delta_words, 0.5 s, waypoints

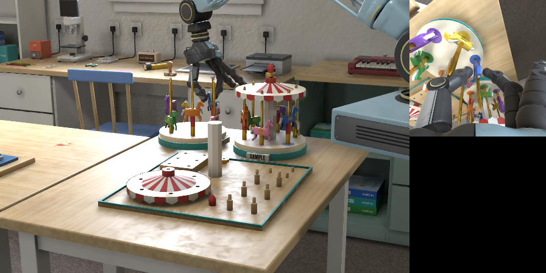R 10 427 2132, 15 99 -5, 83 -9 55, 21, tips 0 -23 176, 30 118 163, 0 21 178, -30 121 160. Base. Camera 575, 0 26 97, 100 1 0

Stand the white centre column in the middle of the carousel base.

R up 84 open 8t500494500i500506495m500505500r500503497 B500500500
